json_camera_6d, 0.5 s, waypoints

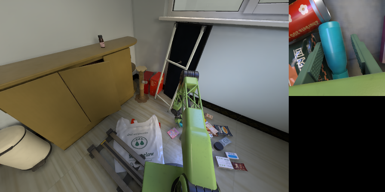R 458 371 1203, 38 86 34, -65 51 -56, 55. Base. Head 8 42. Camera 1096, 0 -74 -67
{"arm": {"position": [0.458, 0.371, 1.203], "rotation": [0.657, 0.008, -0.754, -0.653, 0.505, -0.564], "gripper": 0.055}, "base": [0.000, 0.000, 0.000], "head": [0.140, 0.734]}

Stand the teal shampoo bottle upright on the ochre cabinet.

{"arm": {"position": [0.458, 0.372, 1.203], "rotation": [0.652, 0.013, -0.758, -0.660, 0.502, -0.559], "gripper": 0.026}, "base": [0.000, 0.000, 0.000], "head": [0.140, 0.735]}
